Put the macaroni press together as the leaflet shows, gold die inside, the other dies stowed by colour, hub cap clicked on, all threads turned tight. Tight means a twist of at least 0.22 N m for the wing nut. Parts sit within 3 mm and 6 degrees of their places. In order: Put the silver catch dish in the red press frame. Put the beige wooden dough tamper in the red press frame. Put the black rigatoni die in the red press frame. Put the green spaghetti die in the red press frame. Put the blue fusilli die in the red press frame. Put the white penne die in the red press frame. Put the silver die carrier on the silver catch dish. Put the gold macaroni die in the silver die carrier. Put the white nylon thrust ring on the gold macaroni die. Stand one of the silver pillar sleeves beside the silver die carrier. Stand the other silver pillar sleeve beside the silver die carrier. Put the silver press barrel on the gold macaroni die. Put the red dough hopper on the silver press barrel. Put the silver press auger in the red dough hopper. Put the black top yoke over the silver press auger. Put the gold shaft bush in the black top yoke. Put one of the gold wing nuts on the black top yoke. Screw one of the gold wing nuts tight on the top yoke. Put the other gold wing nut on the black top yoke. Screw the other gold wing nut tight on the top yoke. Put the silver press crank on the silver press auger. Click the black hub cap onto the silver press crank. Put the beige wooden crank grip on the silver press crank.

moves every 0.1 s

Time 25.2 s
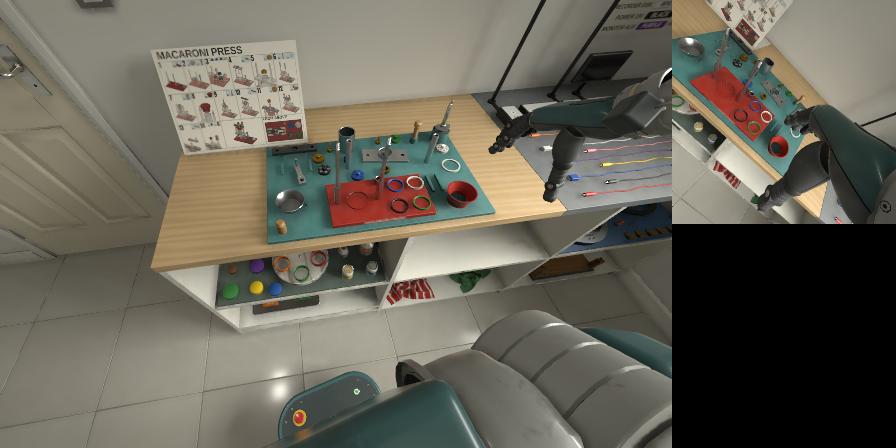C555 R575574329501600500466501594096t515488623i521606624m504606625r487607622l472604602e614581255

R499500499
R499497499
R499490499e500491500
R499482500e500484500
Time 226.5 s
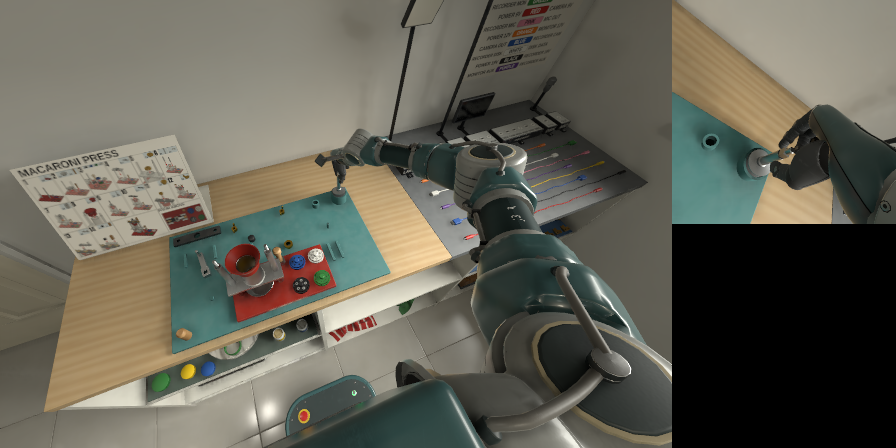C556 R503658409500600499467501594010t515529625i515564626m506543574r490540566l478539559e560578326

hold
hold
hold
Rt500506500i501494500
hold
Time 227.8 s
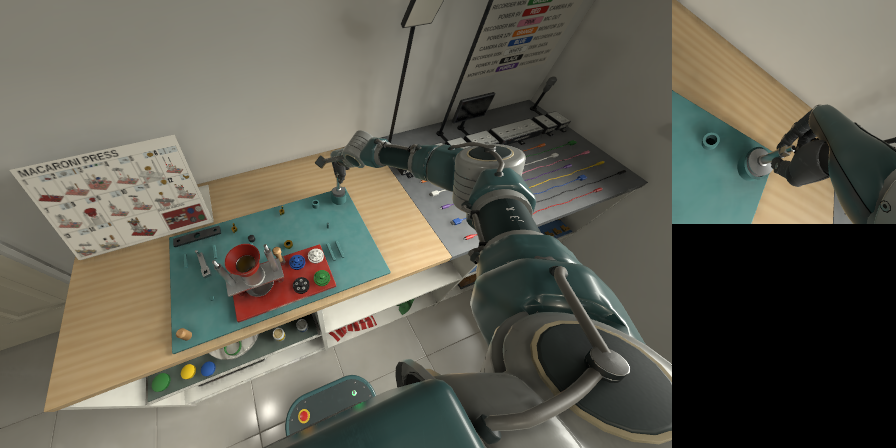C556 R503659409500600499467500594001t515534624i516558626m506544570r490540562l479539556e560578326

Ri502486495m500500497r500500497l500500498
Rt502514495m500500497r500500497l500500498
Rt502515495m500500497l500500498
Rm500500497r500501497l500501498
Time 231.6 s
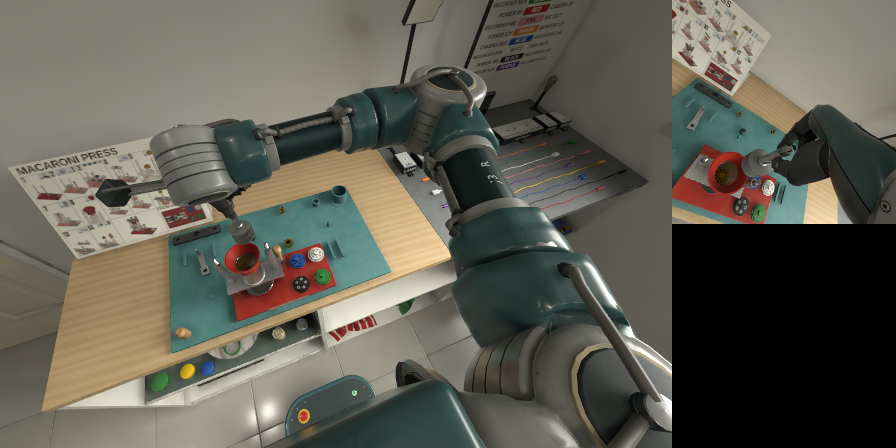C556 R447599329500600500470500595002t515535624i516558626m507545563r490543556l478542551e532553335

R489532482500501500500e483515498
R495530491
R498521496500500500500
R499511498
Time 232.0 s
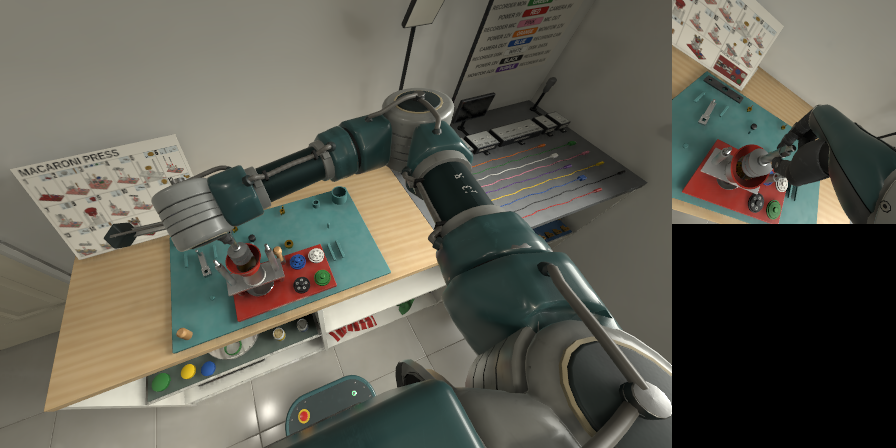C556 R444612324500600500471500596002t515535624i516558626m507545563r490543556l478542551e527561334

hold
hold
hold
R500501499
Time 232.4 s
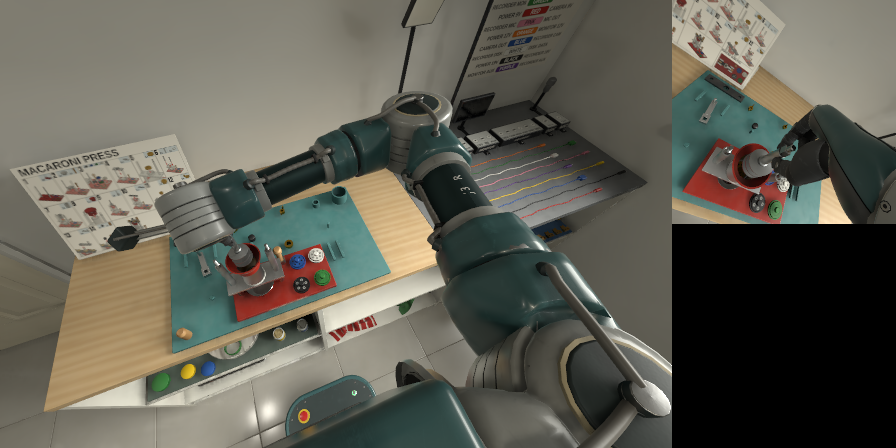C556 R444613324500600500470500595002t515535624i516558626m507545563r490543556l478542551e527561334

R501503498501500501500
R501505498501500502500
R501505498
R501505499500500501500
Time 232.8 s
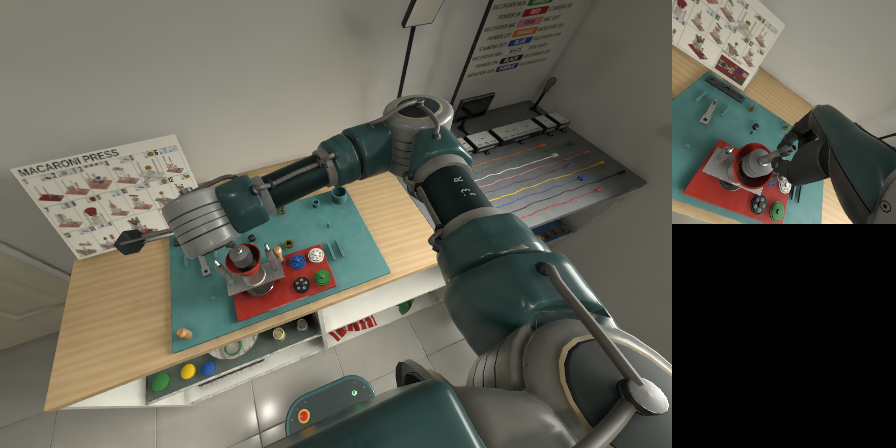C556 R444615324498600501470499595002t515535624i516558626m507545563r490543556l478542551e528562334

R500505499
R499505499
R499504499
R499504498
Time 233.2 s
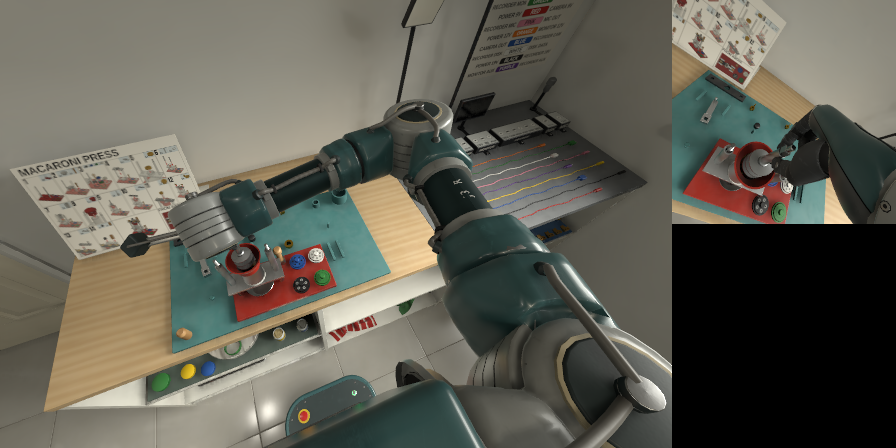C556 R444617324498600500470499595002t515535624i516558626m507545563r490543556l478542551e529564334

R500504498
R500505498
R500505499
R499505499
